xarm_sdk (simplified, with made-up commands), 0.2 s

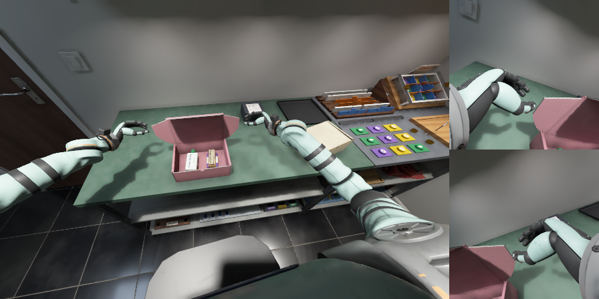R 561 -234 186, 43 82 -37, 88 -47 0, 22, tips 13 22 104, 18 57 105, 4 56 105. L 604 177 185, 25 -89 -38, -96 -27 0, 22, tips 13 -22 104, 18 -56 105, 3 -57 105. Base. Head -14 47. Camera 98 -19 593, 62 -16 -77, -24 -97 1
right.set_servo_cartesian([561.3, -234.3, 186.3, -179.6, -68.0, 61.7])
right.set_gripper_position(228)
right.move_thumb(12.9, 22.2, 104.2)
right.move_index(17.5, 56.5, 105.2)
right.move_middle(3.8, 56.3, 105.0)
left.set_servo_cartesian([603.8, 177.2, 184.7, 179.6, -67.9, -73.7])
left.set_gripper_position(230)
left.move_thumb(12.6, -22.0, 104.4)
left.move_index(17.8, -56.3, 104.9)
left.move_middle(3.3, -56.5, 105.1)
base.move(0.0, 0.0, 0.0)
head.move(-13.8, 47.1)

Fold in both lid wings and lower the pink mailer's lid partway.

right.set_servo_cartesian([566.0, -214.6, 185.7, -179.5, -68.0, 62.6])
right.set_gripper_position(230)
right.move_thumb(13.0, 21.9, 104.2)
right.move_index(17.5, 56.7, 105.3)
left.set_servo_cartesian([596.7, 158.8, 184.1, 179.5, -67.9, -72.0])
left.move_thumb(13.0, -22.4, 103.8)
left.move_middle(3.2, -56.2, 105.0)
base.move(0.0, -0.2, 0.0)
